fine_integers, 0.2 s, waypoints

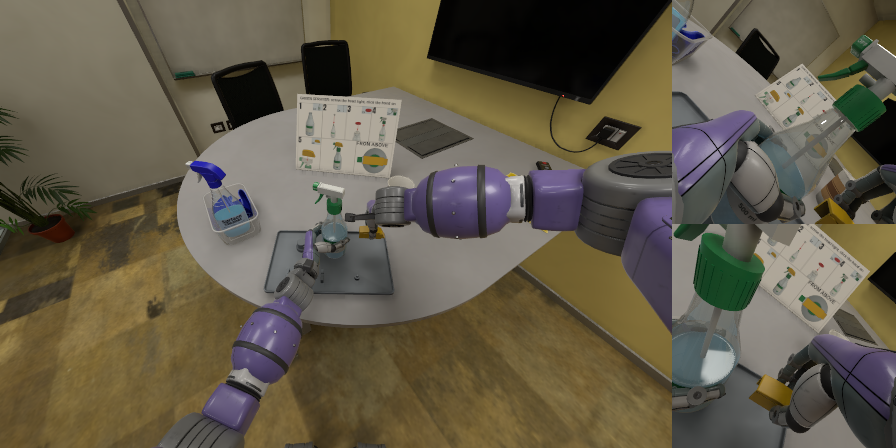R 571 -102 99, 1 0 -100, 100 -7 1, 19, tips 15 30 124, 24 64 126, 6 64 125, -10 41 58. L 577 -6 84, 55 -82 -14, -83 -56 0, 61, tips 15 -11 124, 20 -88 127, 4 -86 125, -13 -88 122. Base. Head 0 48. Camera 154 0 590, 67 0 -74, 0 -100 0
57081,-10188,9894,22911,21377,39,1946,1522,2968,12419,2403,6402,12553,585,6426,12494,-991,4071,5807,57718,-583,8428,17624,-9359,15303,6137,1504,-1073,12400,2042,-8848,12695,356,-8571,12526,-1295,-8758,12178,0,0,0,5,8374

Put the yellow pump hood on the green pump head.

57123,-10136,19868,23507,20810,-65,513,1705,4932,11782,2251,5335,12244,542,5456,12117,-989,4146,5686,57672,-575,8438,17635,-9389,15356,4714,1723,-5971,10805,2050,-6822,12660,408,-6553,12116,-1299,-7903,12117,19,-40,2,6,8368
